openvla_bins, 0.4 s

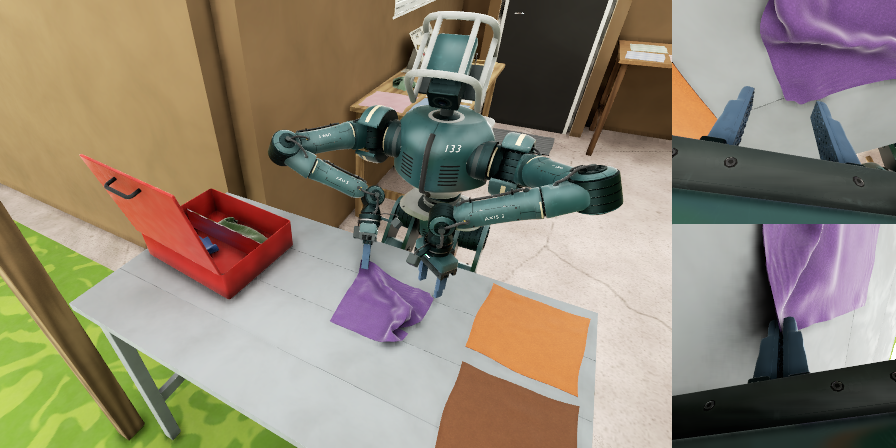R 88 123 1175, -11 99 -8, -15 -10 -98, 2. L 244 156 1016, 1 79 61, -42 -55 72, 57. Base. Camera 833, -2 -80 -60

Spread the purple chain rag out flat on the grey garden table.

128 128 128 128 128 128 0 121 134 108 129 193 178 140 128 128 128
